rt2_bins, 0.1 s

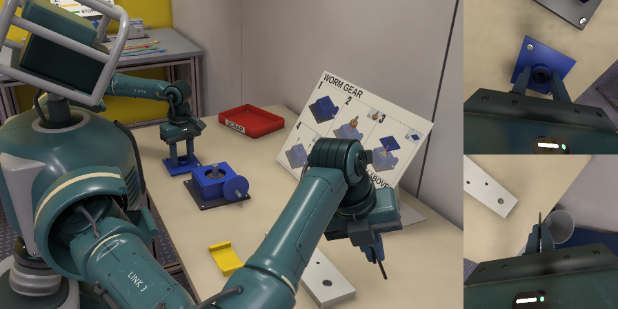R 453 -388 184, 44 0 -90, 74 -57 36, 4. L 341 328 25, -1 1 -100, -98 -21 1, 41. Base. Camera 29 -831 666, 33 82 -47, 92 -38 -2

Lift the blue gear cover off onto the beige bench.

0 128 128 128 128 128 128 254 128 128 128 128 128 128 126 128 128 128
